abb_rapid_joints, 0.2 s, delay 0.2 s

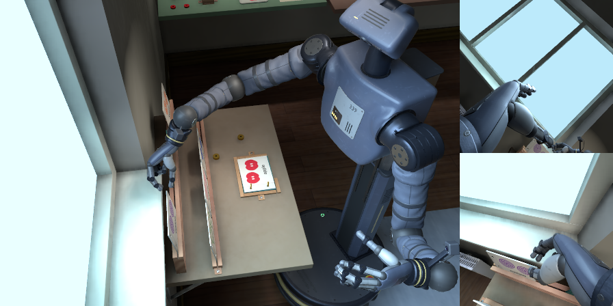R joints 53 31 -43 89 44 -70 69, 687 -125 256, 7 55 -83, 95 -30 -12, 18, tips 15 31 125, 24 63 125, 7 63 125, -10 40 66, -21 39 60. L joints -3 12 62 128 104 -70 36, 391 380 443, 48 -87 13, -83 -50 -26, 96, tips 15 12 123, 21 -106 124, 4 -106 125, -13 -107 122, -28 -104 102. Torso joints 784. Camera 826 687 1313, -27 -60 -75, -90 43 -2
T_ROB_R: MoveAbsJ [53.1,30.6,-42.6,89.3,43.8,-70.0,69.2], vmax, fine, tool0;
T_ROB_R: g_MoveTo 17.6;
T_ROB_R: Set_thumb [14.6,30.7,124.6];
T_ROB_R: Set_index [23.6,63.3,125.3];
T_ROB_R: Set_middle [6.8,63.4,125.0];
T_ROB_R: Set_ring [-9.7,40.2,65.8];
T_ROB_R: Set_little [-21.5,38.9,59.7];
T_ROB_L: MoveAbsJ [-2.7,12.4,61.6,127.6,104.0,-69.9,36.3], vmax, fine, tool0;
T_ROB_L: g_MoveTo 96.0;
T_ROB_L: Set_thumb [15.0,12.0,123.1];
T_ROB_L: Set_index [21.1,-105.6,124.2];
T_ROB_L: Set_middle [3.9,-106.2,125.3];
T_ROB_L: Set_ring [-12.6,-106.9,121.5];
T_ROB_L: Set_little [-28.2,-104.4,102.2];
Set_torso [784.3];

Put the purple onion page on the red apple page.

T_ROB_R: MoveAbsJ [54.3,28.5,-45.4,87.0,41.0,-72.0,68.3], vmax, fine, tool0;
T_ROB_R: Set_thumb [14.6,30.6,124.6];
T_ROB_R: Set_middle [6.7,63.0,124.9];
T_ROB_R: Set_ring [-9.8,40.1,65.5];
T_ROB_R: Set_little [-21.3,38.8,59.7];
T_ROB_L: MoveAbsJ [-2.7,12.4,61.6,127.7,104.0,-69.9,36.4], vmax, fine, tool0;
